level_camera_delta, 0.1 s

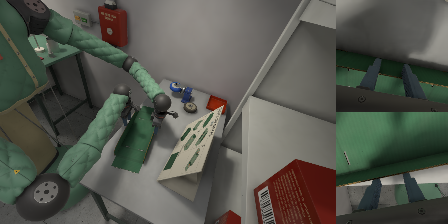R -140 716 638, 9 100 -2, -22 0 -98, 41. L 37 717 596, -4 100 0, -22 -1 -98, 40. Base. Camera 774, 10 69 72, 99 -14 0

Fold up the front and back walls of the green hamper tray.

R473499506502500510500 L528498494499500496500
